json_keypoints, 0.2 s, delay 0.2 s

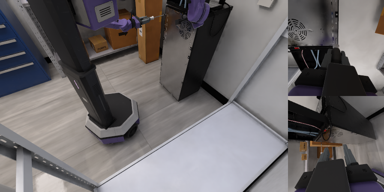R 439 -444 982, 80 31 -50, -21 -64 -74, 47. L 589 1 857, 92 -39 1, 38 91 19, 29. Base. Camera -403 -727 1312, 51 41 -76, 60 -80 -3
{"right": {"points": [342.6, -481.4, 1042.5, 446.2, -422.1, 1006.8, 432.2, -465.2, 957.4]}, "left": {"points": [478.7, 47.7, 855.7, 598.7, 23.7, 861.3, 580.0, -21.1, 851.8]}, "base": [0.0, 0.0, 0.000]}

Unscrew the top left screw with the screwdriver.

{"right": {"points": [343.9, -482.1, 1041.6, 447.4, -422.8, 1005.8, 433.3, -465.7, 956.4]}, "left": {"points": [482.0, 46.5, 856.1, 597.7, 12.3, 840.6, 587.9, -11.3, 871.0]}}
